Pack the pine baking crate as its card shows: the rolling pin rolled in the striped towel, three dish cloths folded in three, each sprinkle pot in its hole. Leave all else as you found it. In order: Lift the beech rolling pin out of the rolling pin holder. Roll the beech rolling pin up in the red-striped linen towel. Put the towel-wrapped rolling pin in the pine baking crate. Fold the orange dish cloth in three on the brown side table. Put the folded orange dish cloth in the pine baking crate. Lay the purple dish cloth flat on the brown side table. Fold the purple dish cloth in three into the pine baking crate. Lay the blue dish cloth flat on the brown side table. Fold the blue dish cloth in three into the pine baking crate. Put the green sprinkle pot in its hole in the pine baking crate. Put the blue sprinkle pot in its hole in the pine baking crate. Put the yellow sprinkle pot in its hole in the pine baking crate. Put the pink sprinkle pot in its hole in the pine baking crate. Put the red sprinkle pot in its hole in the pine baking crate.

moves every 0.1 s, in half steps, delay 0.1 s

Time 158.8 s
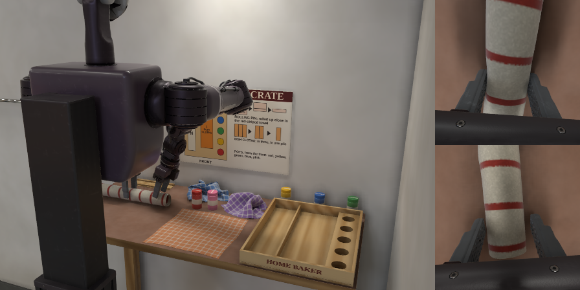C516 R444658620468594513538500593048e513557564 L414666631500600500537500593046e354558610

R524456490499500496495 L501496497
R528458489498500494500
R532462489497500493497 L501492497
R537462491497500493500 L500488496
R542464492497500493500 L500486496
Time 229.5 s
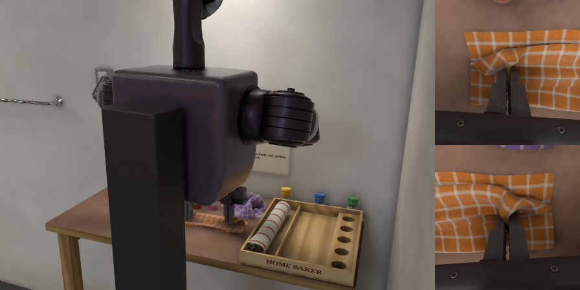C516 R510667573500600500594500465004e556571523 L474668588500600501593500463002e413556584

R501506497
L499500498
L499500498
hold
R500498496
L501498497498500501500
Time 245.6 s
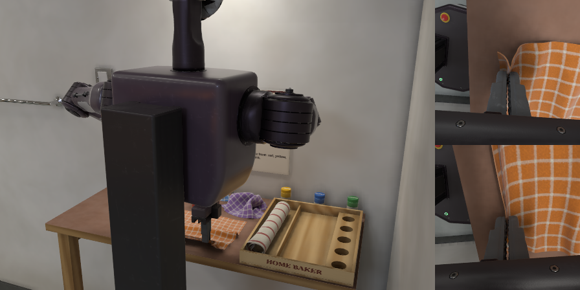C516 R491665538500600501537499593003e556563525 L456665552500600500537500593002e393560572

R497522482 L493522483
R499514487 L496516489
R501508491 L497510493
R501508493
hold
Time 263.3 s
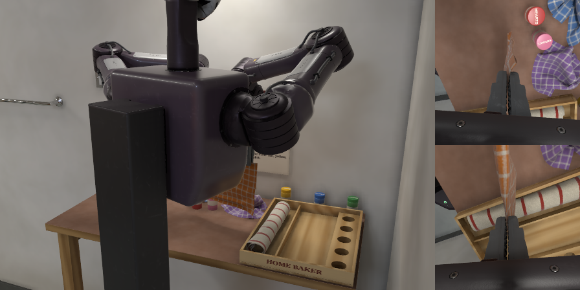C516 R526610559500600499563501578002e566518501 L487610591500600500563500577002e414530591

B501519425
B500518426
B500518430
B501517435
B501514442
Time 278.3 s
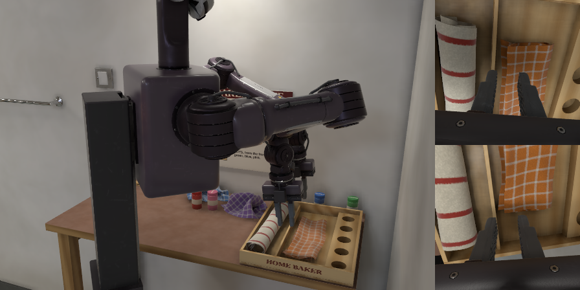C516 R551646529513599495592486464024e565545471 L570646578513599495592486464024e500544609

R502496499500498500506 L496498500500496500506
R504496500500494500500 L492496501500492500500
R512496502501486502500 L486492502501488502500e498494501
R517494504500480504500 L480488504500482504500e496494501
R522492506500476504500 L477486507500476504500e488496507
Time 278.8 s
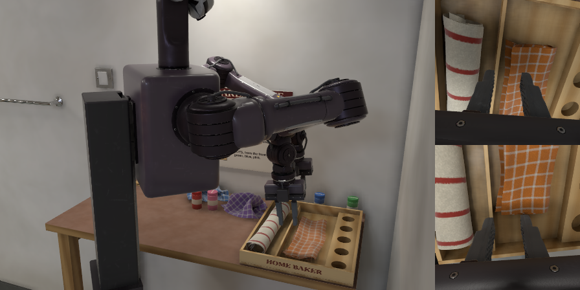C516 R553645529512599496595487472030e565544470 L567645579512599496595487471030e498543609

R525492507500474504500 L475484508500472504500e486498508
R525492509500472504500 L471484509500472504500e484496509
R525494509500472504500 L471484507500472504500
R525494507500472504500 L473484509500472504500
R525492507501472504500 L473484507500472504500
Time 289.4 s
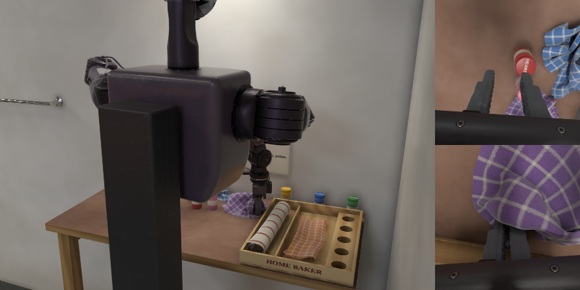C516 R537670596500600501508499600005e552564532 L473633605500600500534500594030e406541586

hold
R501502493
hold
R500502494500500500504
hold
R500504494
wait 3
R501502493
hold
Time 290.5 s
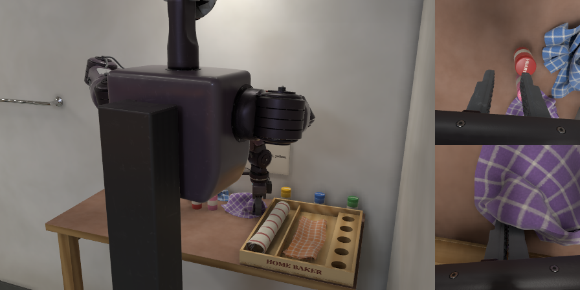C516 R537670596500600501508499600002e553564532 L473633605500600500534500594030e406541586

R500504496
hold
hold
R501502493
hold
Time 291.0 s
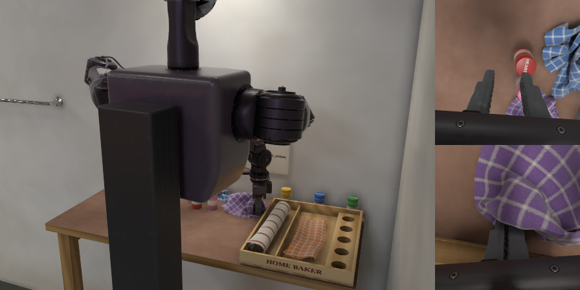C516 R537670596500600501507499600002e552564532 L473633605500600500534500594030e406541586

hold
hold
R500498494
R500492494498502501500
R500480494498506501500
R499468492500508500500
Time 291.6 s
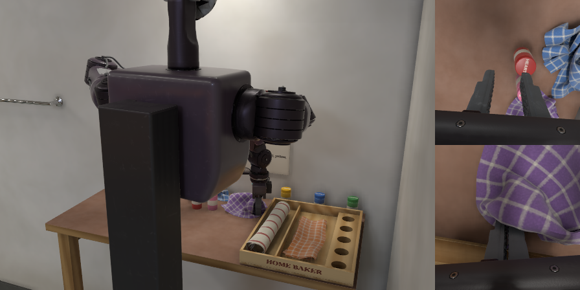C516 R537669596500600500508500600002e553563532 L473633605500600500534500594030e406541586

R497462488500510500500
R494462485500510500500
R494466485500512500500
R493470483498514501500
R493472481498518501500
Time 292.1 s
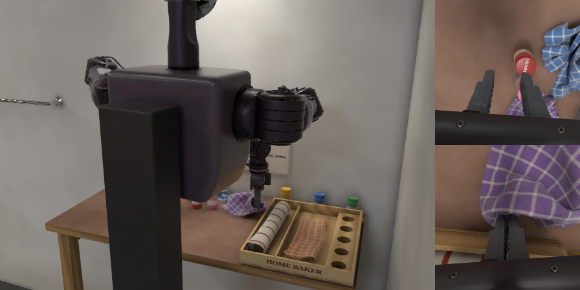C516 R535660594500600500518500598002e558558530 L473633605500600500534500594030e406541586

R490474476500522500500
R486476471500524500500
R485476467500524500500
R483478464500524500500
R482480462500524500500
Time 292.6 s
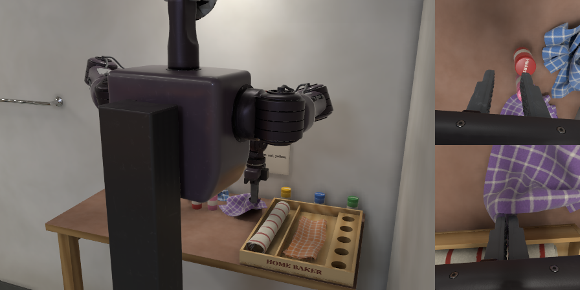C516 R532653588500600500537500593002e565555528 L473633605500600500534500594030e406541586

R482484462500524500500e516498491
R482488462500524500500e509486496
R483492464500522500500e506482498
R483496464499518503500e509498496
R483500464499516503500e510506494
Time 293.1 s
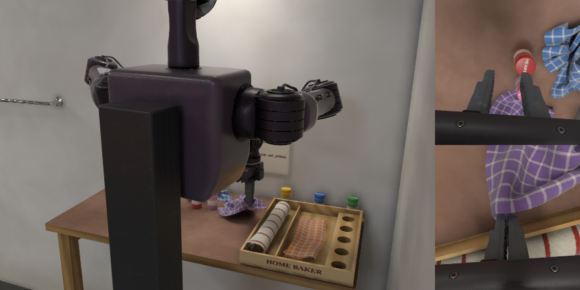C516 R527649578500600500558500582002e570552525 L473633605500600500534500594030e406541586

R485500463500514500500
R485500463500512500500
R485502463500512500500
R486502465500512500500
R488504470500510500500
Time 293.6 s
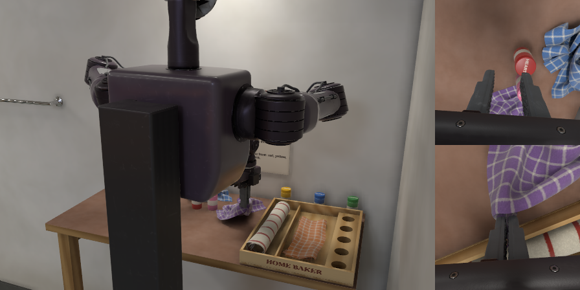C516 R522650569500600500568500573002e573554523 L473633605500600500534500594030e406541586

R491502478500506500500
R497500486500504500500
R499500492
hold
hold
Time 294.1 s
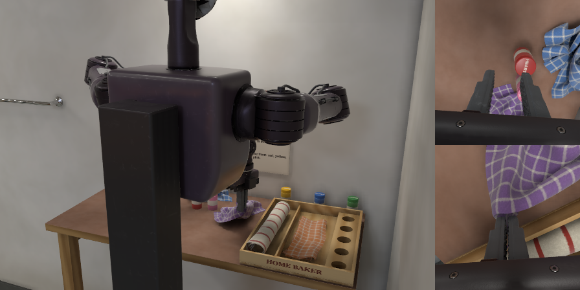C516 R520650564500600500572500569002e574555522 L473633605500600500534500594030e406541586

hold
hold
L504500494500498500500
L510502492e515494505
L514508488500494500500e522486506
L522512485500490500500
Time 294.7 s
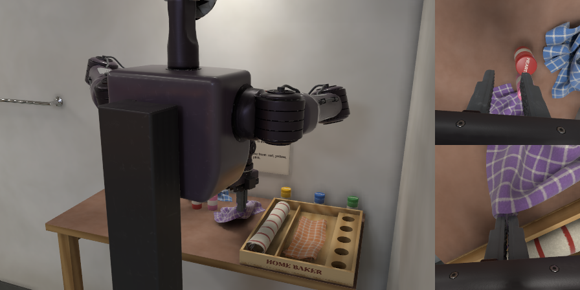C516 R519651564500600500572500569002e574555522 L474633605500600500534500594030e407541586

L527516481500490500500
L529518480500488500500
L529520482500486500500
L527522483502488499500
L527522483502488499500
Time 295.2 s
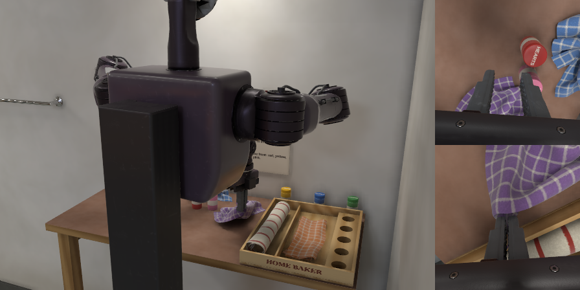C516 R520650564500600500572500569002e574555522 L481639600500600500523500597030e414541589

L527522483500488500500
L527522487500488500500
L525524488500486500500
L524526486500486500500
L523526487500488500500
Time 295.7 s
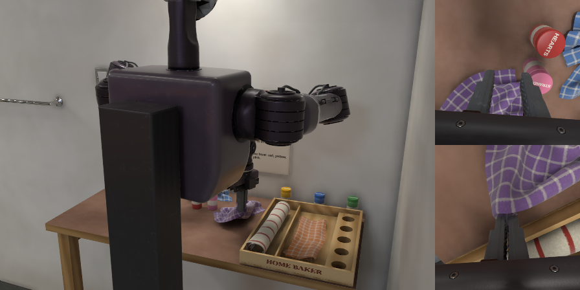C516 R520651564500600500572500569002e574555522 L488645597500600500511500599030e422545591

L526526490500490500500
L529526491502490499500
L527528491502490499500
L524530495500490500500
L519532494500490500500
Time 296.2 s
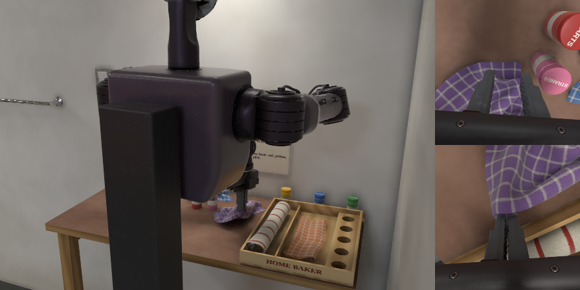C516 R520651564500600500572500569002e574555522 L496654594500600500500500600030e430551592

L513532495499492498500
L505534496
L501534497502498499500
L501532497
L501528497
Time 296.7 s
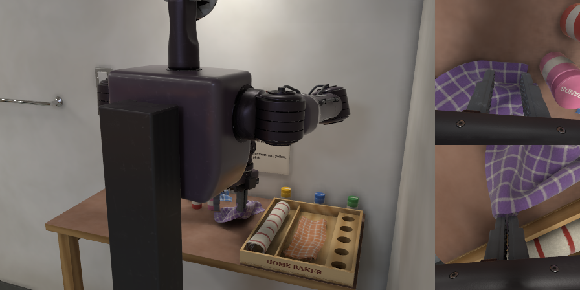C516 R520651564500600500572500569002e574555522 L499664594500600500494500600030e434557592

L501520497
L499510498
L499504498500500500500
hold
hold
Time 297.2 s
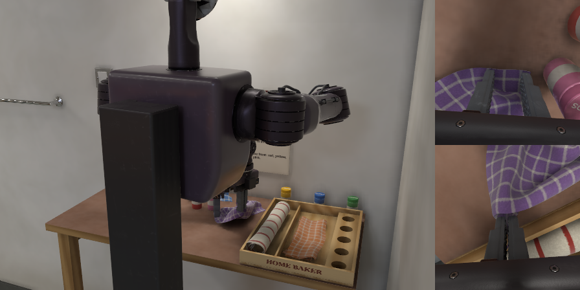C516 R520651564500600500572500569002e574555522 L499669594500600500493500600030e436560591

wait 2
L499500498
L499502498
hold
L500500496
L500500496
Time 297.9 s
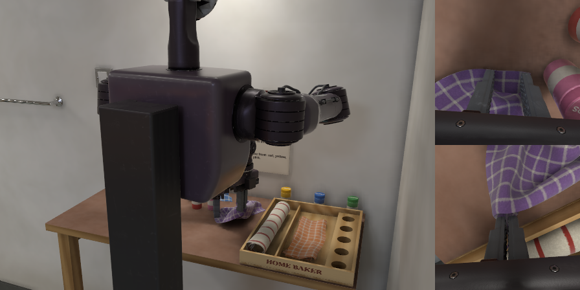C516 R520651564500600500572500569002e574555522 L499669594500600500493500600030e436560591

L501502497
hold
L499500498
L499502498
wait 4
L499502498500500500495
hold
L499504498
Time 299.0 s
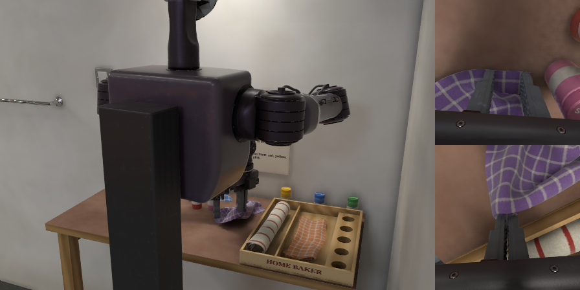C516 R520651564500600500572500569002e574555522 L499670594500600500494500600030e436560591

hold
L499502496501500502495
hold
L499504498500500500495
hold
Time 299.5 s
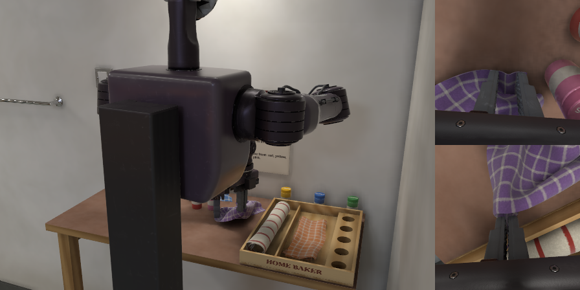C516 R520651564500600500572500569002e574555522 L499670594500600500494500600021e436560591

L499502498500500500495
hold
L499502498500500500497
L499504496
L499504496500500500497
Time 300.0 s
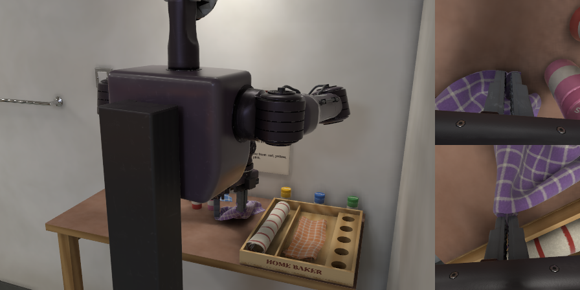C516 R520651564500600500572500569002e574555522 L499670594500600500494500600006e436561591

hold
L499502496
hold
L499504498
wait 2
L499502496
hold
